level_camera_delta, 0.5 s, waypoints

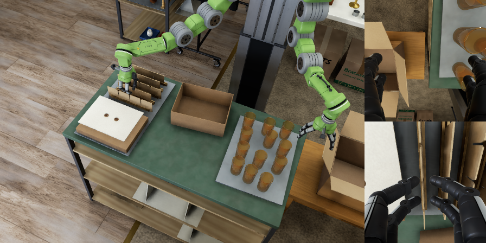R -234 1364 1251, 0 100 0, 43 0 90, 14, tips 18 -15 146, 18 15 147, -18 15 147, -18 -15 147. L 661 1305 912, 0 100 0, -91 0 42, 126, tips 18 74 147, 18 -74 147, -18 -74 147, -18 74 147. Base. Camera 1482, 3 79 61, 100 -3 0

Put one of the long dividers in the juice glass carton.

R498543493500500500501t500500500i500501500m500501500r500499500 L499500500500500500500 B500500500
